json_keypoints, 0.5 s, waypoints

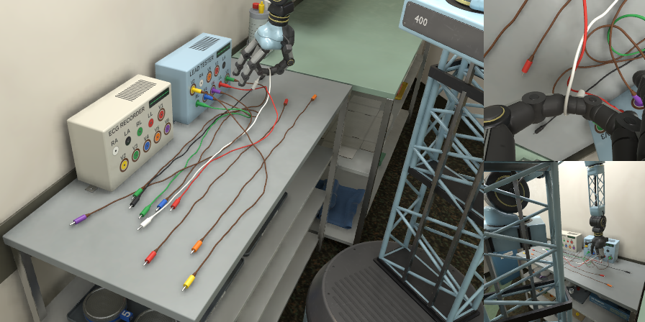R 253 -524 116, 3 -13 -99, 98 -21 5, 0, tips 0 -10 157, 30 95 177, 0 6 159, -30 95 176. Base. Camera 1052 678 790, -42 -70 -57, -87 49 4
{"arm": {"points": [250.0, -509.2, 235.4, 243.6, -522.1, 115.8, 263.1, -526.3, 116.9], "thumb": [0.0, -10.1, 156.8], "index": [30.3, 94.6, 176.5], "middle": [0.0, 5.6, 159.0], "ring": [-30.3, 95.1, 175.9]}, "base": [0.0, 0.0, 0.000]}

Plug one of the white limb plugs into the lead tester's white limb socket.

{"arm": {"points": [247.3, -516.8, 232.8, 237.9, -527.6, 113.2, 256.8, -535.2, 114.2], "thumb": [0.0, 10.2, 141.5], "index": [30.3, 94.5, 176.6], "middle": [0.0, -27.5, 130.7], "ring": [-30.3, 94.7, 176.1]}, "base": [0.1, 0.0, 0.000]}
